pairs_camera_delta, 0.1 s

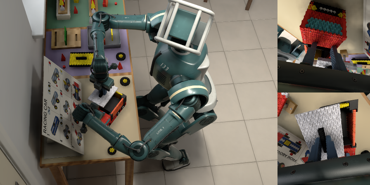R -178 -5 1810, -3 53 85, 86 45 -25, 13. L -194 95 1786, 28 3 96, -85 -46 26, 34. Base. Camera 1673, 3 -53 -85

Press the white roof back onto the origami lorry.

R: position x=+2 y=+1 z=+0 rotation rx=-0.4 ry=+1.1 rz=+1.1 grip=-3 | L: position x=+1 y=+3 z=+5 rotation rx=-0.5 ry=+0.3 rz=-0.2 grip=+1
